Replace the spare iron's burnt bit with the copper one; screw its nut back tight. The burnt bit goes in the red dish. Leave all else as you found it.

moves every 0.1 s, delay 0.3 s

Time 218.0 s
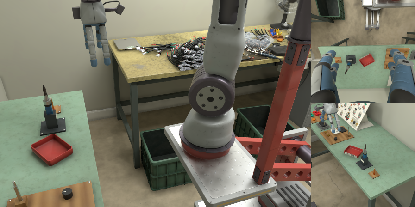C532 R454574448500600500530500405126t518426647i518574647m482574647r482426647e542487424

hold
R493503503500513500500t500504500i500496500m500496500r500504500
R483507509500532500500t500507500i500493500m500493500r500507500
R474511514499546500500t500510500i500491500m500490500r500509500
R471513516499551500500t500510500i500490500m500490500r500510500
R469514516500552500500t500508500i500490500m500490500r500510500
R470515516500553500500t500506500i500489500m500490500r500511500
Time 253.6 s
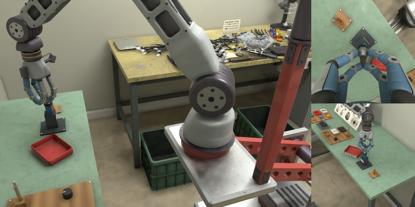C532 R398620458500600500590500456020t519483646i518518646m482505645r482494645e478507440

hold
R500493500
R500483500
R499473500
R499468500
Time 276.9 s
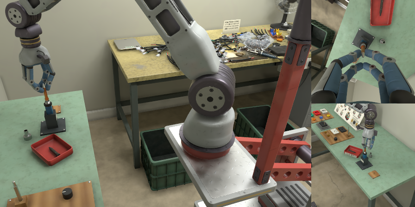C532 R397613465500600500434500425005t518490647i518511647m482505646r482494646e479507443

Rm500501500r500499500
Rt500497500i500502500m500502500r500498500
Rt500494500i500506500m500508500r500494500
R500492500t500495499m500508500r500494500
R500481500t500498500i500502500r500495501
R499471499i500499500r500497501
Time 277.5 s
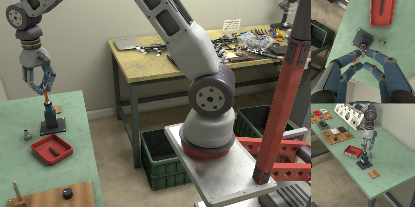C532 R397614465500600500434500425011t518487647i518514647m482508646r482491646e479507443

R499469498m500502500
R496474493500499500500
R491482486500498500500r500499500
R485494477500496500500
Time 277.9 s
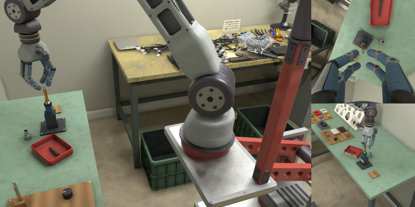C532 R397605465500600500434500425018t518483647i518517647m482515646r482485647e482505442

R481503470500493500500
R478511467500489500500
R478516467500486500500
R483525473500485500500
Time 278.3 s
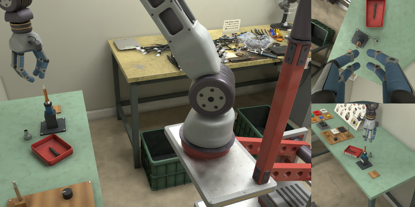C532 R393599458500600500437500423017t518484647i518516647m482516646r482484647e480506438

R488533480500484500500
R493542489499483500500
R497548495499483500500
R500550499500485500500
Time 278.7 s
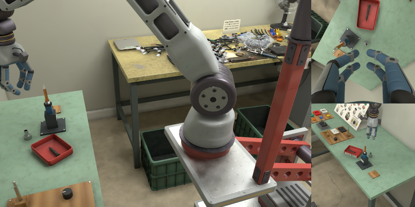C532 R385607446500600501453500412017t518484647i518516647m482516646r482484647e472511434

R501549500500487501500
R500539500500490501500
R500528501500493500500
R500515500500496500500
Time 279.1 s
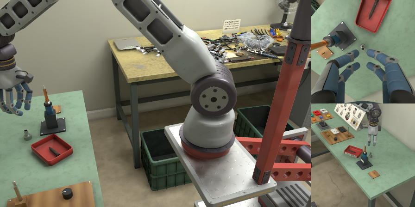C532 R383627444501600500474500403017t518484647i518516647m482516646r482484647e465518435

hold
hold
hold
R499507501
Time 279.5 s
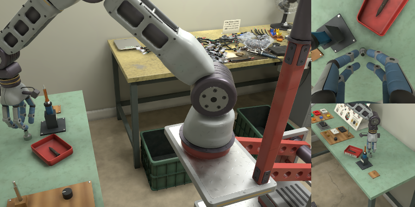C532 R383637444500600500483500401017t518484647i518516647m482516646r482484647e462521435

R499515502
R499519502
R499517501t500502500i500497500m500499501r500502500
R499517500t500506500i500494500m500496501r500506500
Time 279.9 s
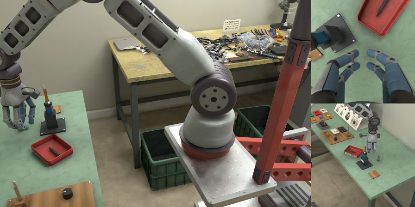C532 R383639444500600500483500401017t518484647i518516647m482516646r482484647e460522435

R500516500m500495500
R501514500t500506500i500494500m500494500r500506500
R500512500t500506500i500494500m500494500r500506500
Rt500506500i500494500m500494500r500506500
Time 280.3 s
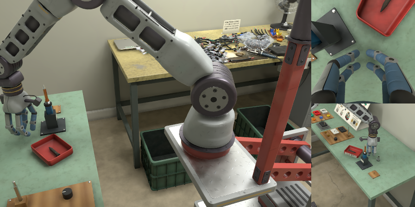C532 R383646445500600500483500401010t518487647i518513647m482514647r482487647e458526436

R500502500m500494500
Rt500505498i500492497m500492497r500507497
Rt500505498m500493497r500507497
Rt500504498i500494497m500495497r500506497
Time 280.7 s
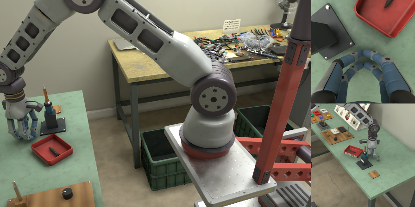C532 R383650445500600500483500401000t518494647i518507648m482508647r482494647e456527436

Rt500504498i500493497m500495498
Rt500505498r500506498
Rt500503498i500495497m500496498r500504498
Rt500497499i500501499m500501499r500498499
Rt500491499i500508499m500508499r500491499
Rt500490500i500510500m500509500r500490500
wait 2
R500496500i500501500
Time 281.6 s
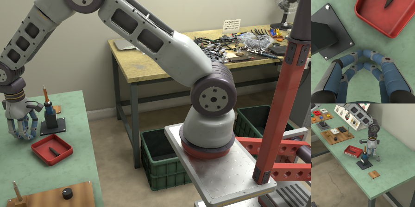C532 R383650445500600500483500401006t518489646i518510646m482511646r482490646e456527436

R500487500
R500479500
R500475500
R500477500
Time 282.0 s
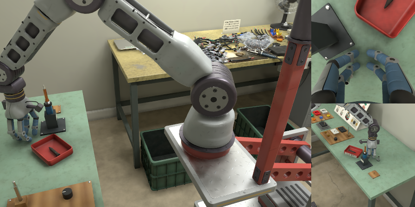C532 R383649445500600500483500401017t518484647i518516647m482516647r482484647e457526436

R500480500
R500487500
hold
hold
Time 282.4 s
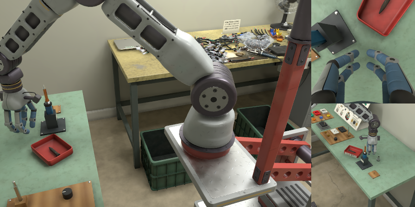C532 R383640445500600500483500401017t518484647i518516647m482516647r482484647e461522436

hold
R500492500
R500483500
R500475500
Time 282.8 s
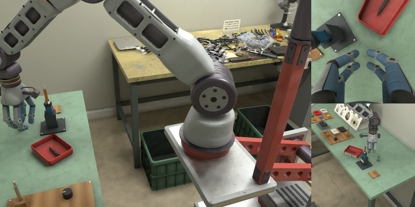C532 R383637445500600500483500401017t518484647i518516647m482516647r482484647e461521435

R499474500
R500478500
R500485500
R500492500
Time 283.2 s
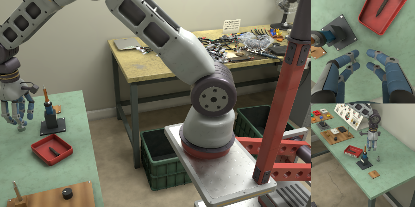C532 R383630445500600500483500401017t518484647i518516647m482516647r482484647e465518435

hold
hold
hold
R496506505500504500500
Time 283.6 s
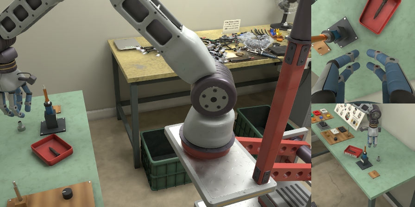C532 R383624445500600500483500401017t518484647i518516647m482516647r482484647e466516435

R491512511500509500500
R486518517500515500500
R484519520500520500500
R483520522500522500500
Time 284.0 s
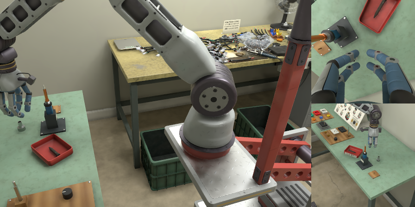C532 R381627447500600500477500403017t518484647i518516647m482516647r482484647e464518436

R484518520500522500500
R488515515500518500500
R491511510500513500500
R495505505501507501500
